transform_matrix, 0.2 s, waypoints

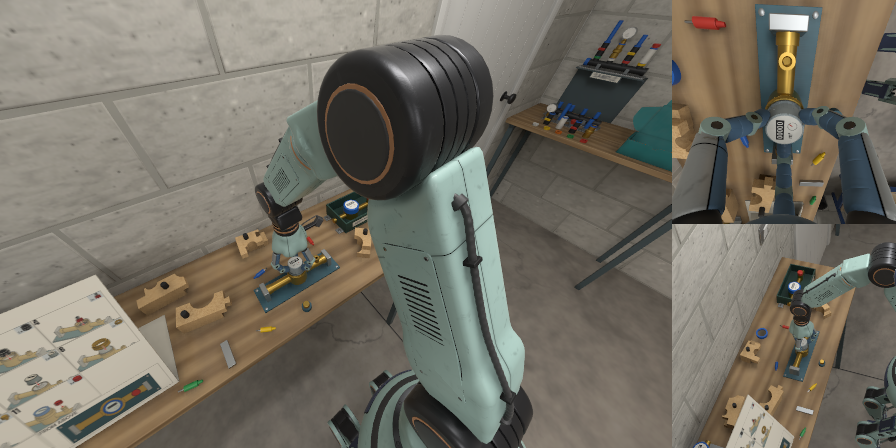R 420 34 86, 1 -1 -100, -88 47 -1, 36, tips 0 -26 146, 24 14 146, -22 12 146. Base. Camera 38 164 655, 56 -40 -73, -58 -81 0
matrix: -0.468 -0.884 0.005 0.420 -0.884 0.468 -0.008 0.034 0.004 -0.008 -1.000 0.086; gripper: 0.036; thumb: 0.000 -0.026 0.146; index: 0.024 0.014 0.146; middle: -0.022 0.012 0.146
base: 0.000 0.000 0.000

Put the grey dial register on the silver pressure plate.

matrix: -0.468 -0.884 0.005 0.420 -0.884 0.468 -0.007 0.034 0.004 -0.008 -1.000 0.086; gripper: 0.021; thumb: 0.000 -0.020 0.144; index: 0.016 0.009 0.143; middle: -0.014 0.008 0.143
